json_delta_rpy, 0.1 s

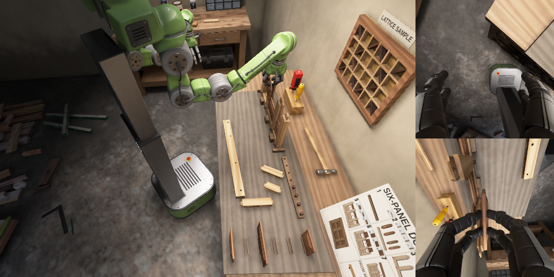R 529 -289 317, 18 25 -95, -77 64 2, 3, tips 19 -10 146, 18 9 146, -18 9 146, -18 -9 147. L 426 314 230, 0 0 -100, 0 -100 0, 126, tips 18 74 147, 18 -74 147, -18 -74 147, -18 74 147. Base. Camera -202 -848 989, 31 54 -78, 81 -58 -8

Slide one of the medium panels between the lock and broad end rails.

{"right": {"position": {"x": 17.8, "y": 17.7, "z": 10.9}, "rotation": {"roll": -2.0, "pitch": 1.6, "yaw": 0.5}, "grip": 0.00}, "left": {"position": {"x": 0.1, "y": 0.3, "z": -0.1}}}
